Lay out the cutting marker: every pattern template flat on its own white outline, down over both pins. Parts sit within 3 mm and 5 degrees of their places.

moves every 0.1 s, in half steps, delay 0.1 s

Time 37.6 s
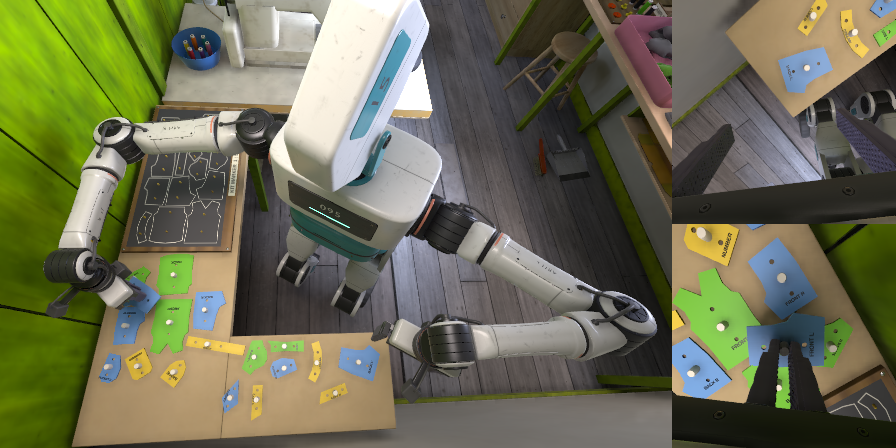C566 R390729293500600500425500566012e391665368 L555699257500600500411500546128e630637266

R495474532500512500500
R492464556500518500500
R490462576500526500500
R486462597502534499500
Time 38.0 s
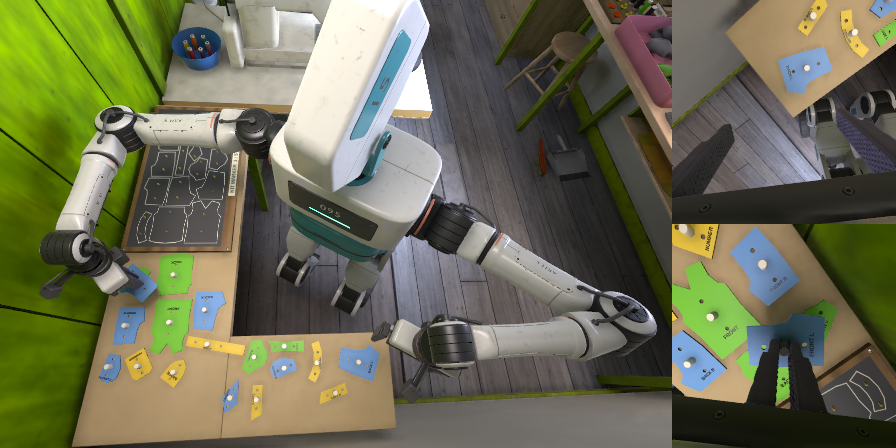C566 R388723302499600500432500574012e391663375 L555699257500600500411500546128e630637266

R485468611502538499500
R484476616502540499500
R484486616502540499500
R484492616502542499500
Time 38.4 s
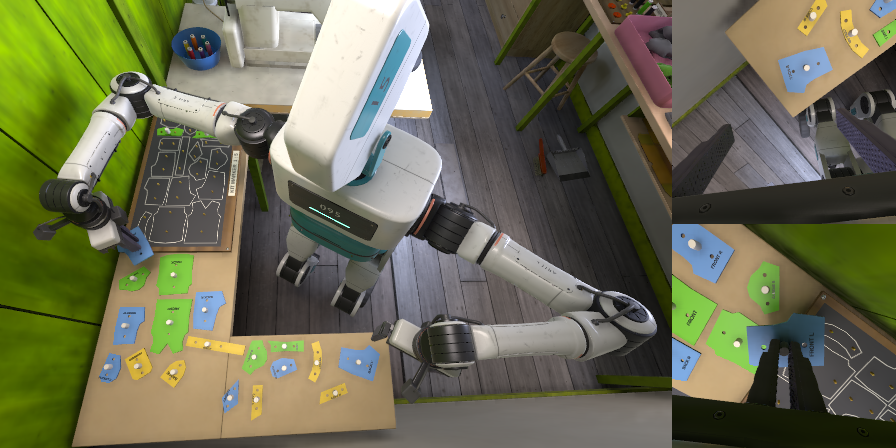C566 R385717327500600500457500590012e395660397 L555699257500600500411500546128e630637266

R484498616502542499500
R483500618500540500500e559486591
R483502615500540500500
R484510606502536499500
